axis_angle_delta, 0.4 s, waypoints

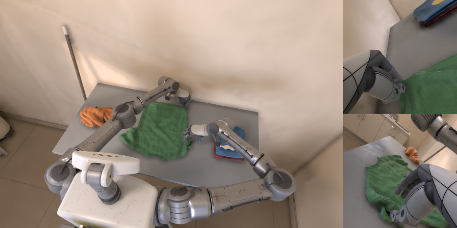R 498 -244 80, 1 19 -98, 7 98 19, 36, tips 14 25 134, 25 77 136, 6 77 136, -11 77 131. L 781 -159 36, 1 -5 -100, -24 97 -5, 0, tips 19 -51 130, 18 -64 136, 5 -57 133, -11 -55 132. Base. Camera -125 -241 1104, 61 11 -79, 19 -98 1

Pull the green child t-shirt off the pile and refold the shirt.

right position: 1.3 1.3 -1.5; rotation: 0.97 -0.05 0.23 10.7; gripper: 3.6; thumb: 0.0 0.0 0.0; middle: 0.0 0.0 0.0; ring: 0.0 -0.1 0.0
left position: 0.0 0.0 0.0; rotation: 0.15 -0.61 -0.78 0.6; gripper: 0.0; thumb: 0.2 -2.3 -1.3; index: 0.4 2.2 -0.9; middle: 0.0 0.6 -0.3; ring: 0.0 -0.2 0.0
base: 0.1 0.0 0.0
